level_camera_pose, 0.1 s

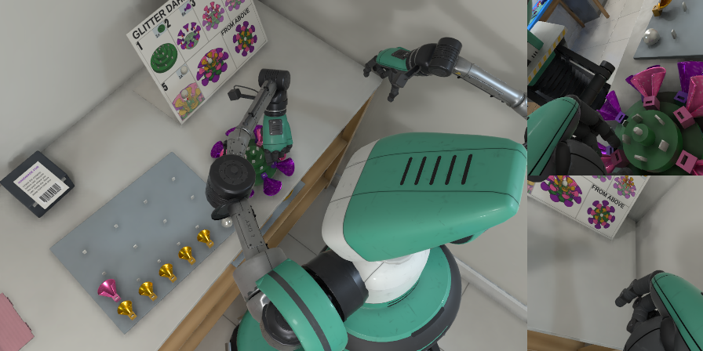R 362 905 714, 1 100 0, -59 1 81, 52, tips 15 1 125, 15 92 126, 6 43 74, -10 40 66, -22 39 59. L 96 1091 602, 2 100 0, -11 1 99, 13, tips 15 -27 124, 15 -68 125, 7 -44 68, -10 -40 61, -22 -40 55. Camera 1938, 7 89 44, 100 -8 0
R590726429501600500441501581052t500500500i500500500m500500500r500500500l500500500 L524773401502600500489501599013t500500500i500500500m500500500r500500500l500500500

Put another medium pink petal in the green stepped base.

Rt501500499r500500501 L524772401502600500489501599014i500500501m500500506r500500505l501501504
